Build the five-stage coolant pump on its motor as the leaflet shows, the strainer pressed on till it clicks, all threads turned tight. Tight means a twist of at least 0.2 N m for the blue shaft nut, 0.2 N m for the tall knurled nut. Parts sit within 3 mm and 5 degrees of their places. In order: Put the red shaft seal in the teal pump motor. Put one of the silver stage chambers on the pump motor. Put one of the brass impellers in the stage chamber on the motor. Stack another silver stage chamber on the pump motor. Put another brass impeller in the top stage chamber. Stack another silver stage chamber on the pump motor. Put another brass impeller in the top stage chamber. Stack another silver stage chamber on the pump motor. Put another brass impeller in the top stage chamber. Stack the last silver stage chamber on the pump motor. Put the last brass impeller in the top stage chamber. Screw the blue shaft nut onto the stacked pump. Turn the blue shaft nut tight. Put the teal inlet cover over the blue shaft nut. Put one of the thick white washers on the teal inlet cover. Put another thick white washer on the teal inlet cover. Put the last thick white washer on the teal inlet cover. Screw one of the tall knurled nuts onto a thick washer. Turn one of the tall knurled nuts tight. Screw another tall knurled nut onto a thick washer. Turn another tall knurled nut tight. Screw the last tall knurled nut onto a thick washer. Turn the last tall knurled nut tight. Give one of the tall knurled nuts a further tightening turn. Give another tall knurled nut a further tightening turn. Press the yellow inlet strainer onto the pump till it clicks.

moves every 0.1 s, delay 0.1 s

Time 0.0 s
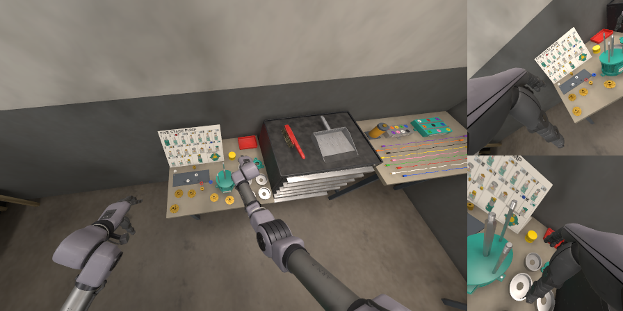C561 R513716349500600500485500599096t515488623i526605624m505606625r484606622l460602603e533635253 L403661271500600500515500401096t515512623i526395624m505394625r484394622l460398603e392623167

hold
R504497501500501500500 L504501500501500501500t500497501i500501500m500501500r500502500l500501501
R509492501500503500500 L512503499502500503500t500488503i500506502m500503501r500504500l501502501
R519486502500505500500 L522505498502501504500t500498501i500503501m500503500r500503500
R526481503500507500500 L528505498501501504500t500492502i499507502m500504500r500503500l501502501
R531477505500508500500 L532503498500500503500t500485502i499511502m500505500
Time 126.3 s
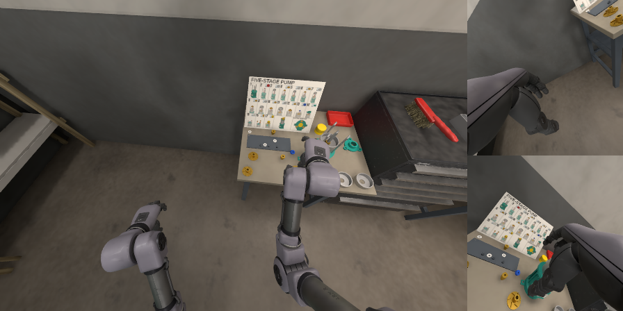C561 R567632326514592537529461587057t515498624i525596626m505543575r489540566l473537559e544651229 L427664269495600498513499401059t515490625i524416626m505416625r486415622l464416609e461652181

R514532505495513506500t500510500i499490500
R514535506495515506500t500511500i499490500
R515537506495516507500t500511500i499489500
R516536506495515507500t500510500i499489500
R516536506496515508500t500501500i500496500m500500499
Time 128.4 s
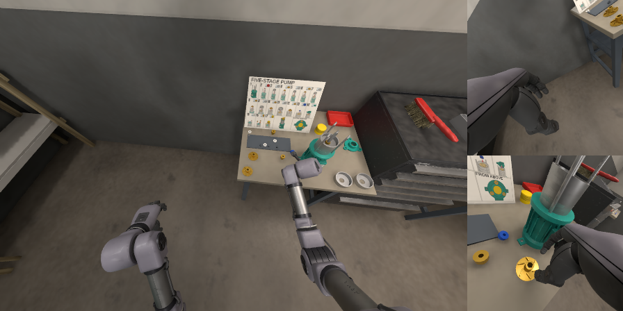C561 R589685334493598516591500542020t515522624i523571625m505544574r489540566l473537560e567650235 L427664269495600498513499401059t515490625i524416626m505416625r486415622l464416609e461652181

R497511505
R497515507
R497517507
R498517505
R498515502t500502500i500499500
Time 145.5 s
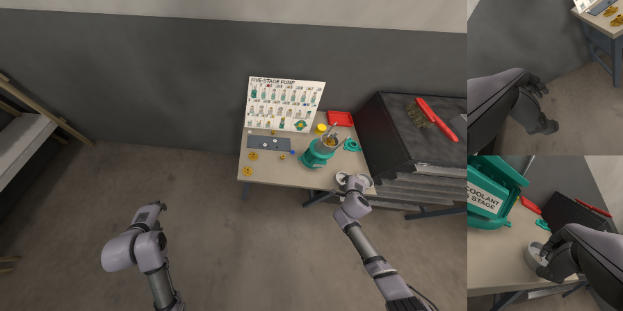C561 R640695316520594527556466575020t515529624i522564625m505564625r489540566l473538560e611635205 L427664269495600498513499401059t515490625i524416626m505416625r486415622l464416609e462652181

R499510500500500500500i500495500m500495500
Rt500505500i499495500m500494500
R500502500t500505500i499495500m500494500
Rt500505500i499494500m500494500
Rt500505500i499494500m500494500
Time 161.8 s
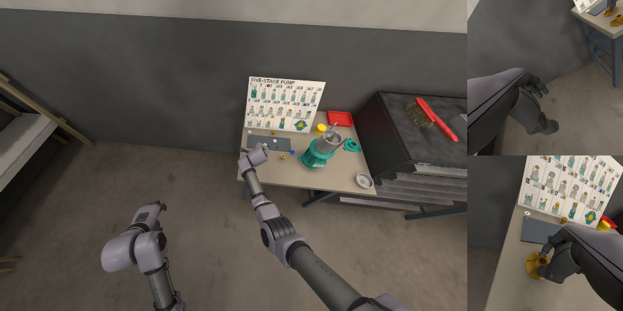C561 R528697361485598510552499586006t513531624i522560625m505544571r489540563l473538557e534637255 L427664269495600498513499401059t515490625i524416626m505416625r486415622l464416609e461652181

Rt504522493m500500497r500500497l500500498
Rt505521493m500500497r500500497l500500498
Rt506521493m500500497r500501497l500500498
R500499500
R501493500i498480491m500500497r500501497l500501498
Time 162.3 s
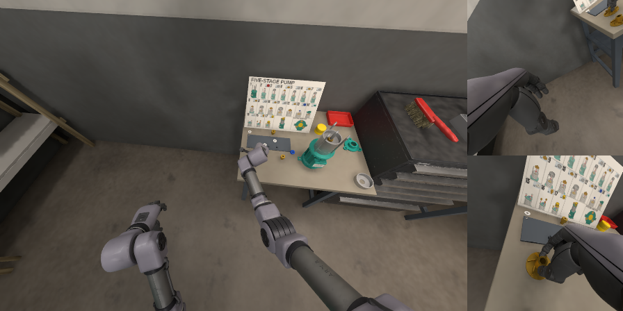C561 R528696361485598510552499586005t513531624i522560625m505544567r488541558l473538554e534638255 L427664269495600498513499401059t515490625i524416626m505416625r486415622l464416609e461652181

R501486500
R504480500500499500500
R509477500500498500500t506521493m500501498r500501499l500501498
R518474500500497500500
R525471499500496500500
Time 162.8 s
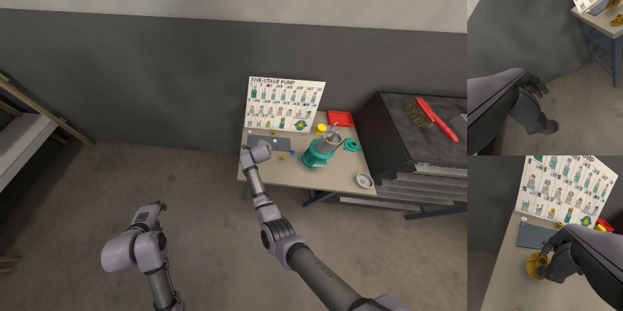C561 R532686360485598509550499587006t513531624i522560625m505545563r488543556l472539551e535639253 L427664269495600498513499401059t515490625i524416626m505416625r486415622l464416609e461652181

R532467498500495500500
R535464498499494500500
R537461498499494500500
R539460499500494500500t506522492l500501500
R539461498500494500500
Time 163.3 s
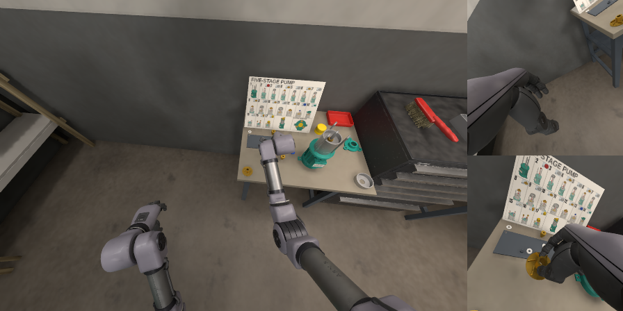C561 R551668359484598507540500591006t513531624i522560625m505545563r488543556l472540551e548641254 L427664269495600498513499401059t515490625i524416626m505416625r486415622l464416609e461652181

R539461498500493500500
R538461498500493500500
R539461498500494500500
R538462498499494500500
R538462498500494500500
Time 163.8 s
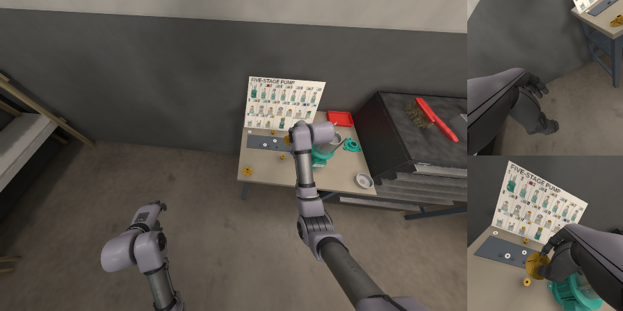C561 R571647358484599505529500596006t514531624i522560625m505545563r488543556l472540551e569638260 L427664269495600498513499401059t515490625i524416626m505416625r486415622l464416609e461652181

R538461498500494500500t507521493
R537463498500494500500
R533466498500495500500
R530471498500495500500
R524478499500496501500
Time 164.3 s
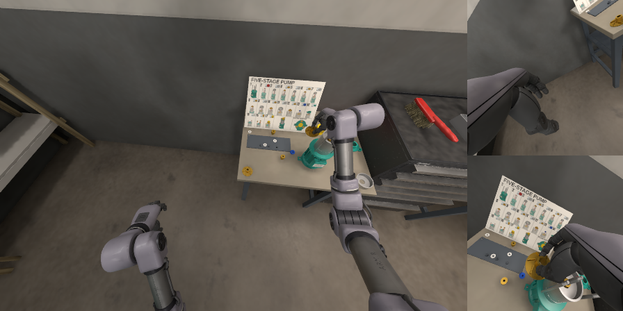C561 R589629357483599504519499598007t515530624i522559625m505545563r488543556l472540551e591627263 L427664269495600498513499401059t515490625i524416626m505416625r486415622l464416609e461652181

R519484499500497501500
R517490499500498500500
R518494499500497500500
R524497499500496500500
R531498498500495500500
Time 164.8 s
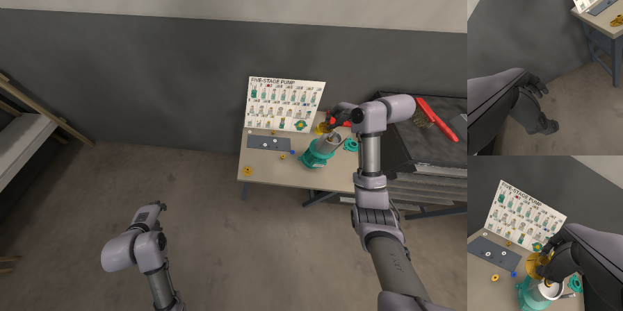C561 R600624356483598502513500599007t516530625i522559625m505545563r488543556l472540551e603621262 L427664269495600498513499401059t515490625i524416626m505416625r486415622l464416609e461652181

R532499498500495500500
R528499498500496500500
R521499499500497500500t504522492
R514499499
R507500500500499500500
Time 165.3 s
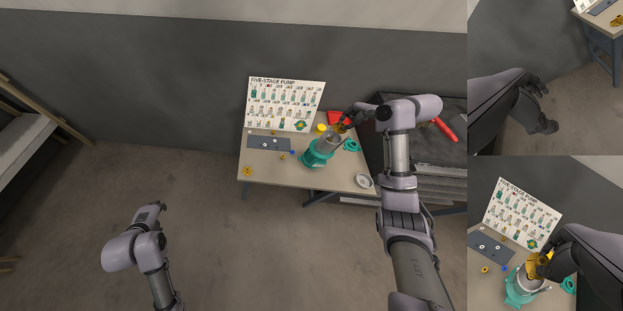C561 R613623355482598501506500600007t515530624i522559625m505545563r488543556l472540551e613614259 L427664269495600498513499401059t515490625i524416626m505416625r486415622l464416609e461652181

hold
hold
hold
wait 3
R500501500
R500503500500500501500
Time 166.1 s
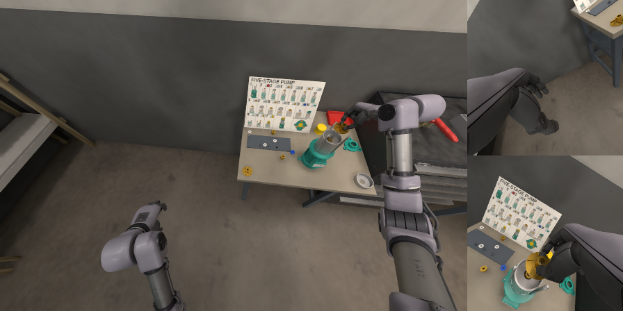C561 R613624355482598501506500600007t515530624i522559625m505545563r488543556l472540551e613614259 L427664269495600498513499401059t515490625i524416626m505416625r486415622l464416609e461652182

R500504500499499502500
R500505501499499502500
R500505501499500502500
R499505500
R500505500i498481492
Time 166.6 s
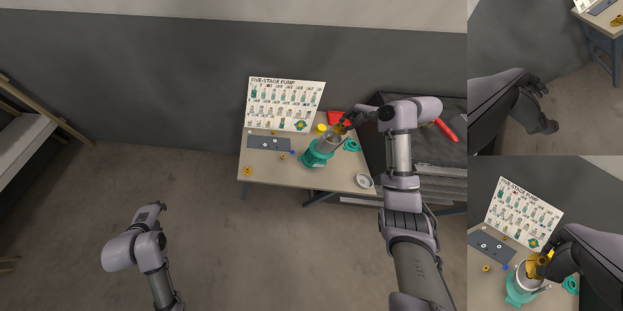C561 R613626356479598500505502600007t515530624i522559625m505545563r488543556l472540551e613614259 L427664269495600498513499401059t515490625i524416626m505416625r486415622l464416609e461652181

R500505500
R500505500
R500505500
R500505500
R500505500
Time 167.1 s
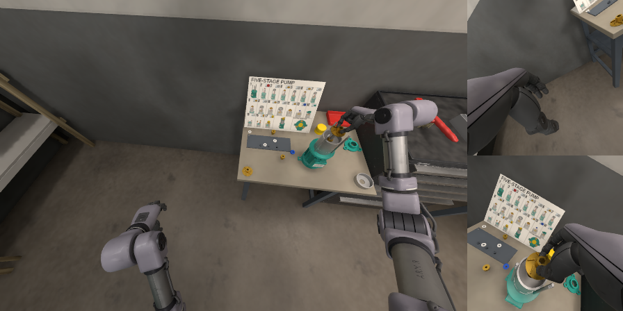C561 R613629356479598500505502600006t515531624i522559625m505545563r488543556l472540551e613615258 L427664269495600498513499401059t515490625i524416626m505416625r486415622l464416609e461652181

R500505500
R500505500
R500505500
R501505500
R501504500
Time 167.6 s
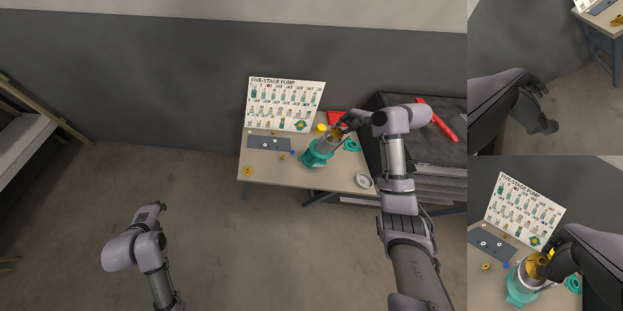C561 R613632356479598500505502600006t515531624i522559625m505545563r488543556l472540551e612616257 L427664269495600498513499401059t515490625i524416626m505416625r486415622l464416609e461652181

R500505500
R500504500
hold
hold
hold
R500501500500497500500
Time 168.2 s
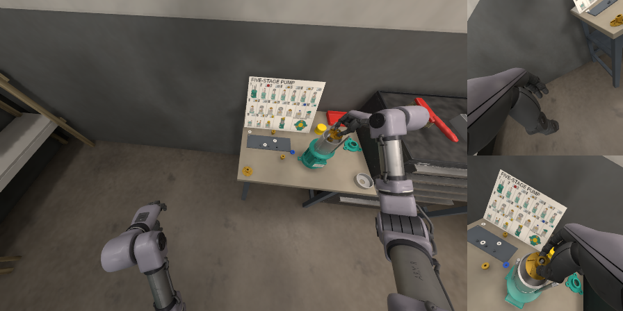C561 R613634356479598500505502600006t515531624i522560625m505545563r488543556l472540551e612617256 L427664269495600498513499401059t515490625i524416626m505416625r486415622l464416609e461652181

R500504501500495500500
R500506501500494500500
R499507500500493500500
R499508500500494500500
R500509500500496500500
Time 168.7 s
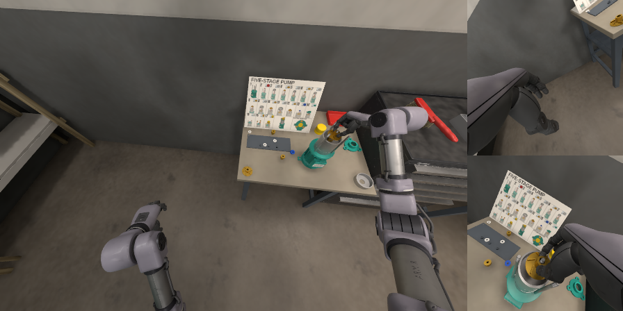C561 R613636356480598498496502600007t515531624i522560625m505545563r488543556l472540551e612616257 L427664269495600498513499401059t515490625i524416626m505416625r486415622l464416609e461652181

R500511500500499500500
R499511500500502500500
R499510499500504500500
R499508499500505500500
R500505500501504500500
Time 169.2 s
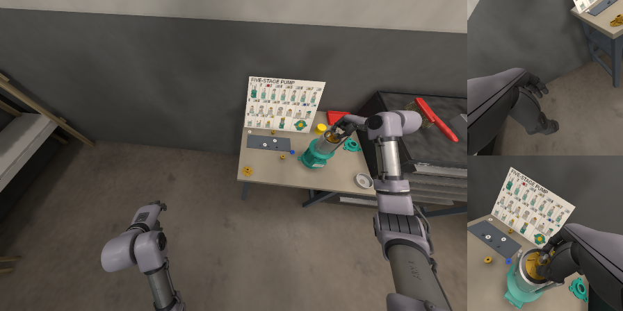C561 R613641356480598497496502600006t515531624i522560625m505545563r488543556l472540551e611618256 L427664269495600498513499401059t515490625i524416626m505416625r486415622l464416609e461652181

R500504500501503500500
R500503500500503500500
R499502500500503500500
R500501500500503500500
R500502500500502500500
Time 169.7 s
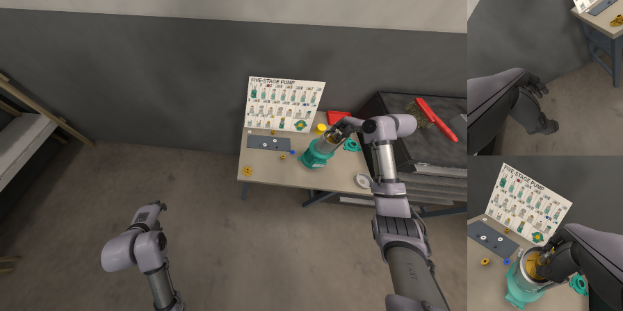C561 R613643356479598499504501600006t515531624i522560625m505545563r488543556l472540551e611620255 L427664269495600498513499401059t515490625i524416626m505416625r486415622l464416609e461652181

hold
hold
R499502500500494500500t505532486i498473487
R499502501500488500500t506535484i498470484
R500503501500490500500
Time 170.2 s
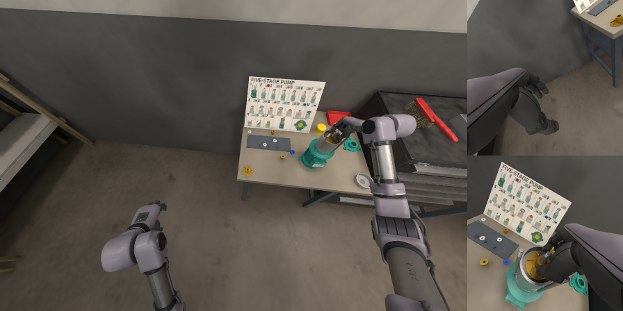C561 R613643356479598499502502600006t514531624i522559625m505545563r488543556l472540551e611620255 L427664269495600498513499401059t515490625i524416626m505416625r486415622l464416609e461652181

R500504500
R500504500500503500500
R500504499500508500500
hold
R500504500500502499500
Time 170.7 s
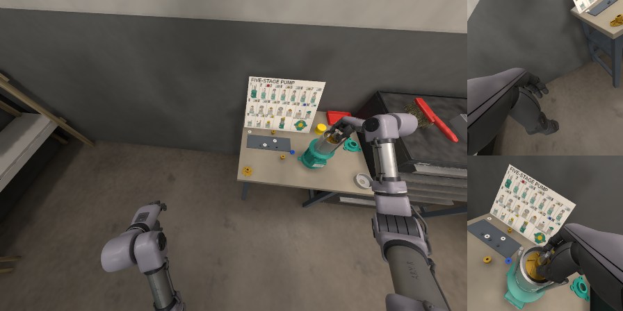C561 R613643356479598498500502600006t514531624i522559625m505545563r488543556l472540551e611619255 L427664269495600498513499401059t515490625i524416626m505416625r486415622l464416609e461652181

hold
hold
R500502500501503500500
R500500499501505500500t505527489i498477489
Rt502510497i499492497
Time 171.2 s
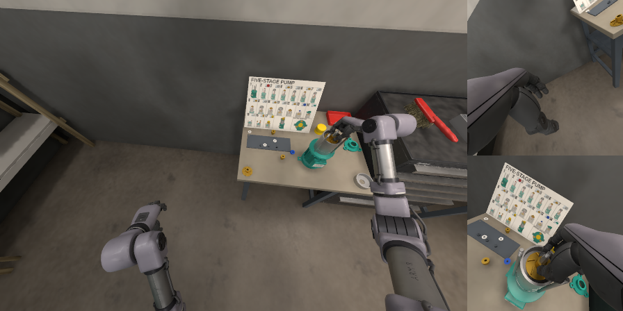C561 R613643356480598499503502600006t513531624i522559625m505545563r488543556l472540551e611620255 L427664269495600498513499401059t515490625i524416626m505416625r486415622l464416609e461652181

R500500500500501500500t501499500i500499500
Rt501499500i500500499
R500500500t501499500i500500499
Rt501499500i500500499
Rt500497500i500502500
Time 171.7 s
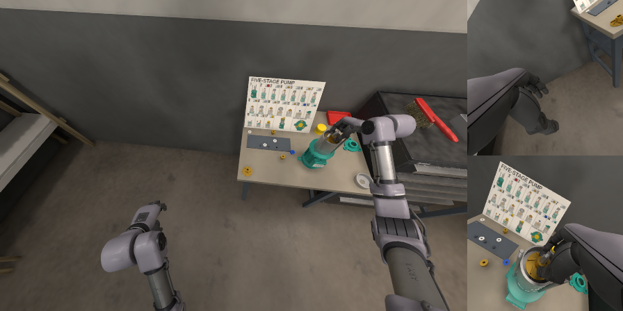C561 R613643356479598500505502600009t513529624i522561625m505545563r488543556l472540551e611620254 L427664269495600498513499401059t515490625i524416626m505416625r486415622l464416609e461652181

Rt501495500i501505501m500499503r500499503l500499502
Rt501497500i501505501m500499507r500498506l500499504
Rt501499500m500498507r500497507l500499504
R500499501m500500506r500499505l500499505
R500494501t500501500m500500504r500500504l500499504
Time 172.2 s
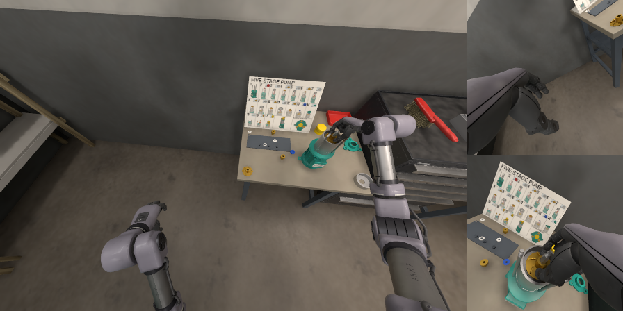C561 R613643355480598500505501600014t515525624i522566626m505543570r489540562l473539555e611620255 L427664269495600498513499401059t515490625i524416626m505416625r486415622l464416609e461652182

R500487501m500501503l500499503
R501481501i500502500r500500502l500499502
R501477500i500501500m500500501
R500476499m500500501
R500479500i500499500
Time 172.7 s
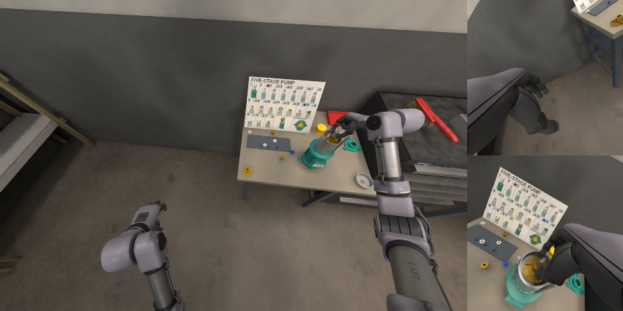C561 R613635356480598500505501600015t515526624i522567626m505544574r489540566l473538559e612618256 L427664269495600498513499401059t515490625i524416626m505416625r486415622l464416609e461652181

R500484500
R500489500
R500494500
hold
hold
